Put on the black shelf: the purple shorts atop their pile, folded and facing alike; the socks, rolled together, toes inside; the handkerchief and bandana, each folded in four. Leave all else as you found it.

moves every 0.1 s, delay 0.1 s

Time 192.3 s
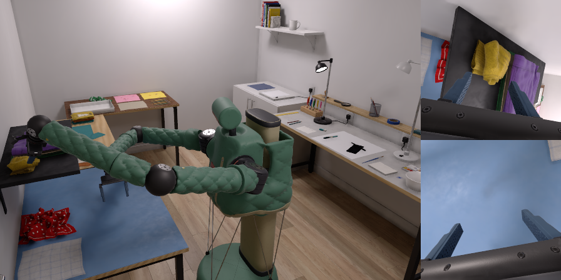C524 R376744619521587455409501459110e379712768 L310652566445574540471439574069e457652517

L515494500490504497500e497489511
L515492501490503498500
L515494501490503498500
L515493500490504498505
L515494500491504498500
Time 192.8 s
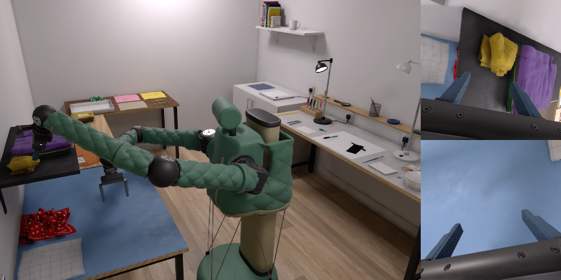C524 R376744619521587455409501459110e379712768 L317649566451582529474455585074e460645519

L515495501490504498500
L515495501490504497500
L516495502490504497505
L516496503490504498500
L516496502490504498500e499491508
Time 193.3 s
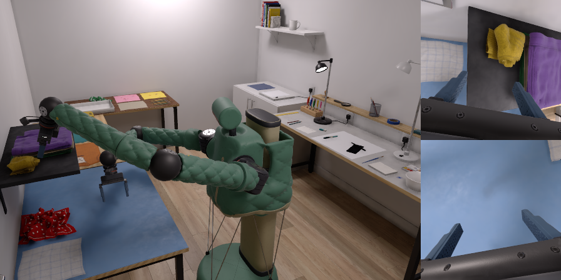C524 R376744619521587455409501459110e379712768 L324647567457589517479472594084e462639521

L515497502490503498500
L516497503490503497505
L515497503491504497500
L515498503491504498500
L513498502492503499500
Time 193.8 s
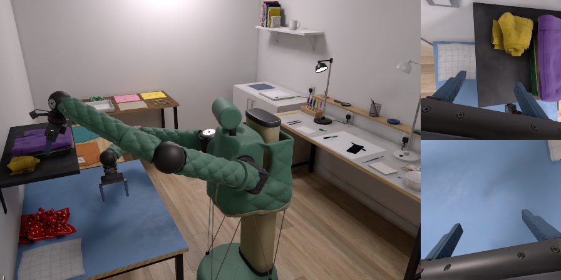C524 R376744619521587455409501459110e379712768 L331646569462592503485491598089e466632522

L510498501494502499500
L505498500
L503499500
hold
hold
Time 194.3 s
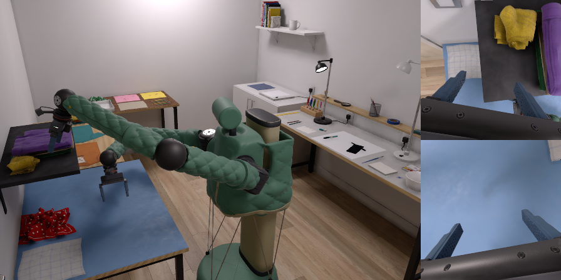C524 R376744619521587455409501459110e379712768 L335646570463593496488500599089e467630523

hold
hold
hold
L502497499
hold
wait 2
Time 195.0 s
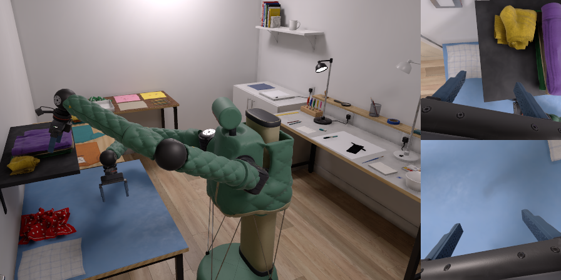C524 R376744619521587455409501459110e379712768 L335646569463593496488500599089e467630523

L503499503500500500503
L504499508500499500508
L505499513500498501500e494499508
L506500516500498501505
L507499517500498501500
L506499517500498501505
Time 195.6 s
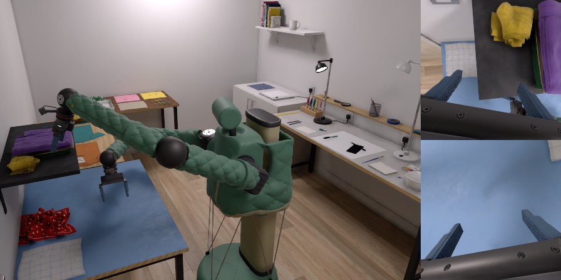C524 R376744619521587455409501459110e379712768 L336646575463593495486500599102e468628524

L506500516500498502500
L506500516500498501503
L505500514500498501500
L504499510
L503499504
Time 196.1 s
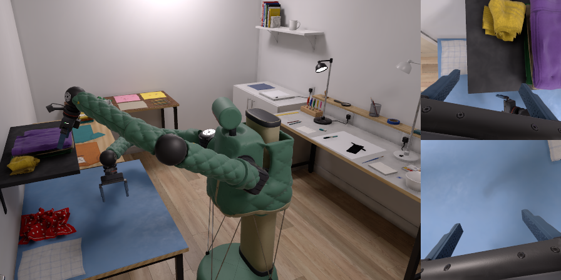C524 R376744619521587455409501459110e379712768 L338647584461592493482500598110e467627526

hold
hold
hold
R501498499501499500500 L508498493499501500497e499502499
R501498498501499501495 L516498485497504499492e506502491
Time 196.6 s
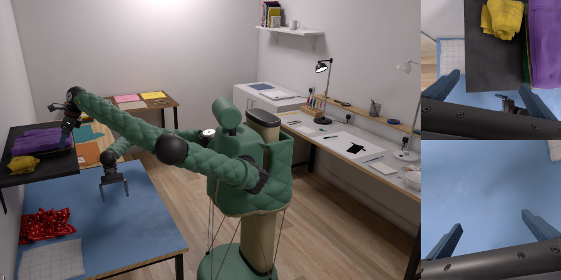C524 R376744619522587455409501458110e379712768 L339647585461592493482500598110e467626526

R502499496502500501500 L524498475495507499500e512504482
R502499495502500501494 L529499468494509498494e517506477
R501499493502500501500 L531501465494510498500e519508475
R500498493502500501496 L529502466494510498494e519509476
R499499493503500501500 L528502465493510498500e519509477
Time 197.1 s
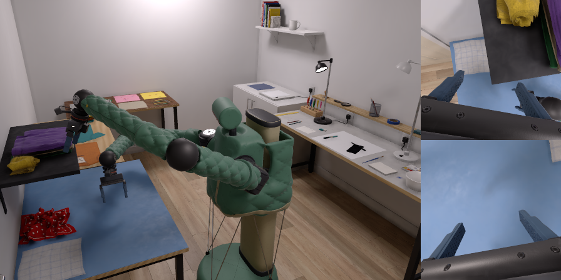C524 R376744617520588458409501458097e377711765 L352648570462592489497510599090e479626515

R498499492503500502495 L527503465492511497493e518510479
R498499489503500502500 L525504465492512497500e517511480
R498499488503500502494 L522505467492512497495e515511482
R498499487503500504500 L519508468493512497500e513513482
R497499485503501506495 L516512469494513497496e511516482
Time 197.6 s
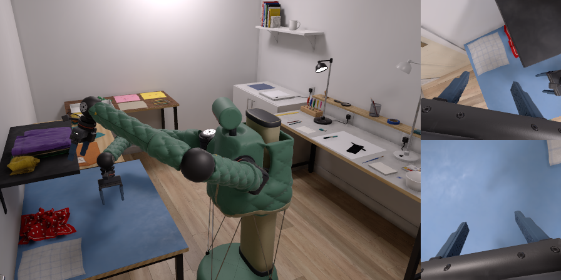C524 R375744612518591463409500458086e374709758 L365651551463592484519524595078e492630502

R496500482503501508500 L513520470494513497500e510519482
R496501480503501509496 L510528471495513497500e508523482
R495500480503501509500 L508534474496512497500e506524483
R495499481502501508496 L506536476496511498495e505524484
R495500482502501507500 L505537479496510498500e503524486
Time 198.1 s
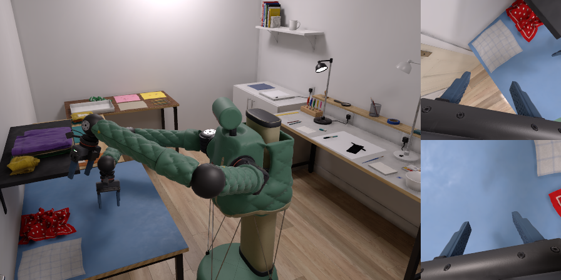C524 R372745601503595468409489459073e371706746 L370665536464592484542531585069e501639492

R495501483502501507496 L503537482497509498497e500524488
R494500481502501508500 L502539483497510498500e499523489
R493500482502501507497 L501539484496510498500
R493501482502500507500 L500540485496509498500
R491501483502501507495 L498540488496509498495
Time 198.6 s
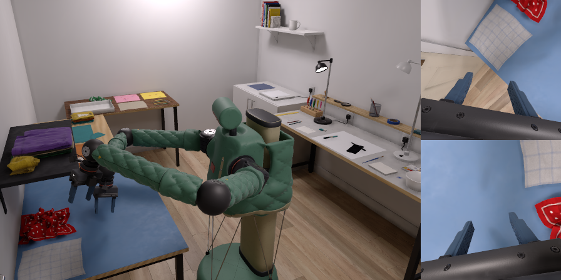C524 R368746591491595472411479460066e368702734 L371687526465592484558534574066e505650484

R489501482502501508500 L497541489496510497500e494520495
R488501482502501508500 L496539491497511497500e492518497
R486501482502501507500 L494539493497509498500e489519498
R485501482502501505496 L492540493498508498496e486521499
R481502481502501504500 L490541494498507497500e484521500
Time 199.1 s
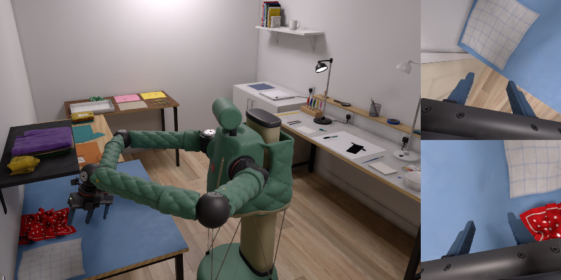C524 R362748581478594476414469460057e366700722 L368710520467593485572535560057e505660481

R479503481502501504500 L488540493498506498500e482521501
R476503480502501505500 L487540493498506498500e481521502
R475503480501501504496 L487538493499506498496e480519504
R474503480501501504500 L486537493499506498500
R472503481501502504500 L485537493498506498500
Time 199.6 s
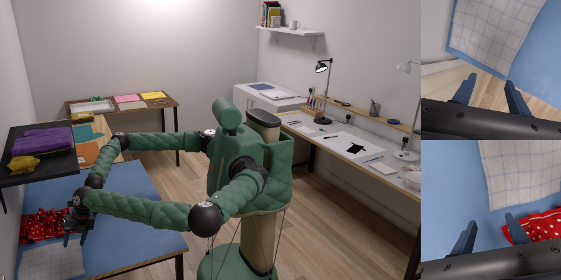C524 R349750569471593480415465461053e366699708 L361732515470594487580533550053e498669481

R471503480502502504500e502502468 L484538493498506498500
R471504481502501504497e502503469 L484536493499506498497
R476502485501501504500e502504474 L487529494499505498500
R483502490e502506480 L491520497499503499500
R491500496e501506487 L496509499499502500500
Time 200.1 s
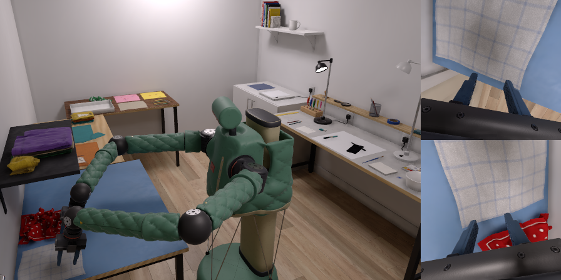C524 R334753559465592484416461462050e367699695 L353751511473595488586530541050e490678483

R497498499500500501500
hold
hold
hold
hold
L499498502
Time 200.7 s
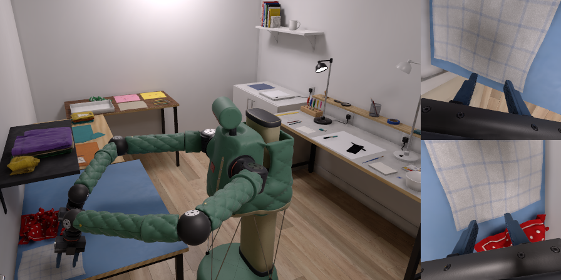C524 R333753558464592484417460462050e367698693 L352753511472595488587530540050e489679483

R500498503 L499498503
hold
hold
L500498501
hold
R500499500500500499500 L499498501500500499500
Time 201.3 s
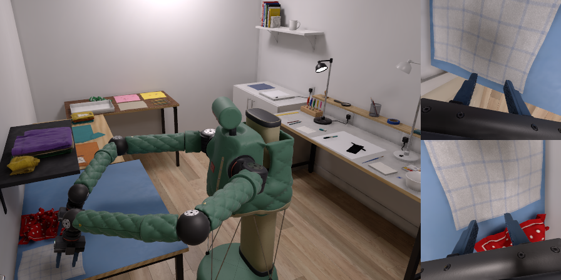C524 R333753559464592484417460462050e367699694 L352753511472595487587530540050e488679484

R497499499501500497500 L497498500501500498500
R493500498502500496500 L493499498502500497500
R489501497503500494500 L490501497502500495500
R488503496503500492500 L488502496502500494500
R489503496503500491500 L488503497503500494500
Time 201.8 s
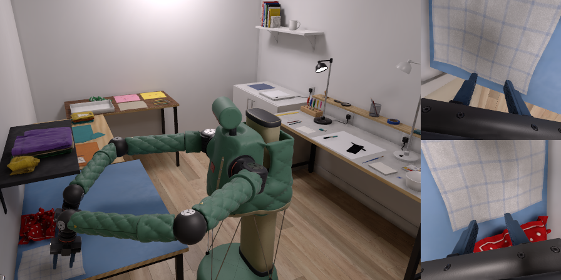C524 R330754557470594487414467460050e368699690 L349753510477597490588525540050e484680486

R489504497504500492500 L490504497503500493500
R490504497504500492500 L491504497502500493500
R491505497504500492500 L491505497502500494500
R491506498503500492500 L491506497503500494500
R491508498503500492500 L492509498503499494500
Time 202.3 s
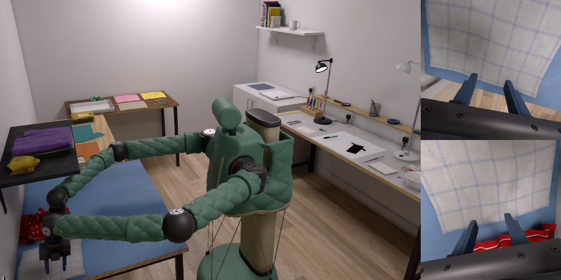C524 R323757555485599494410484459050e370702680 L343757507489599495590512541050e474684492

R492512498504500492500 L493512498502500494500
R494514498503500493500 L495513498502500495500e476516518
R496513499502500494500e509510473 L497512499502500496500e480515516
R498507501502500496500e507506478 L498506500e483513512
R500500501 L500502501500500499500e488510510
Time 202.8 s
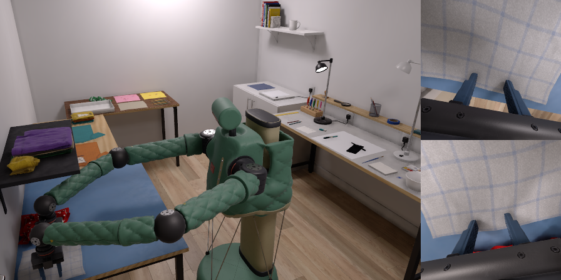C524 R319765553500600500409500458050e373706670 L339764506500600500591500542050e466688497

hold
hold
hold
hold
R501500501 L500499501
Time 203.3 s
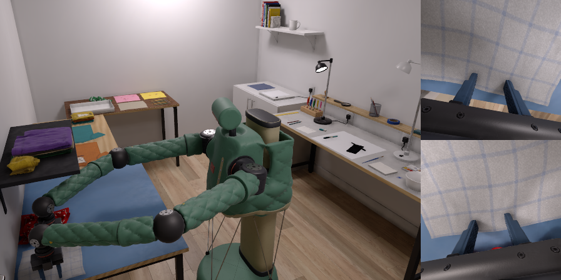C524 R319765553501600501409501458050e373706668 L339765506500600501591499542050e465689498

R501501501 L501500501
R501501501
R501502501
L500501501
hold
hold
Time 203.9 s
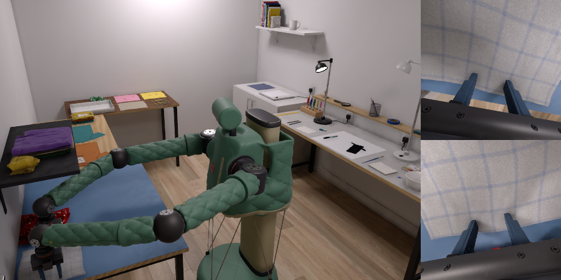C524 R319765553500600500409501458050e373706668 L339765505500600500591500542050e465689498

R501501501500500500490 L501501501500500500490
R501501501500500500490 L501501501500500500490
R501501502500500499490 L501501501500500499490
R500501502500500499497 L501501502500500499497
L501500502
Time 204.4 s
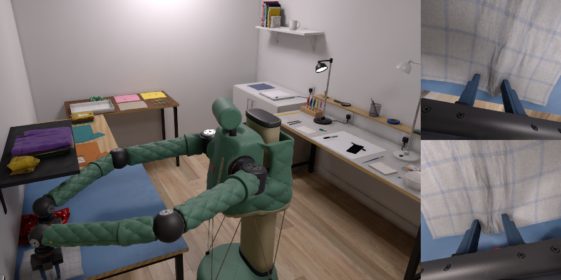C524 R319765553501600500409501458040e373706668 L339765505500600500591500542040e465689498

hold
hold
hold
R501501502500500500490 L501501501500500500490
R501501502500500500490 L501500501500500500490
R501501501500500500497 L501500501500500500497
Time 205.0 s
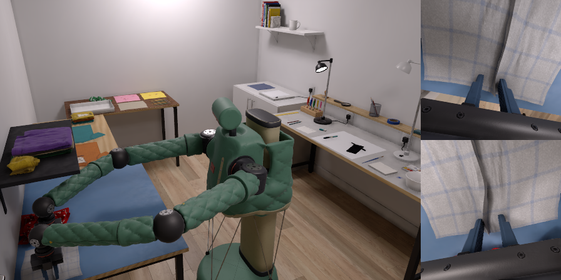C524 R319765553500600500409500458027e373706668 L339765505500600500591500542027e465689498

hold
L501501501
hold
R501501502500500499490 L501501501500500499490
R501501502500500499490 L501500501500500499490
R501501502500500500497 L501500501500500500497
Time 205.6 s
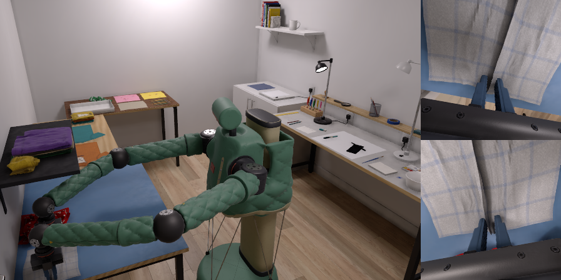C524 R319765553501600501409501458015e373706668 L339765505500600500591500542014e465689498

L501501501
hold
hold
R501501501500500500494 L501500501500500500494
R501501501500500500494 L501500501500500500494
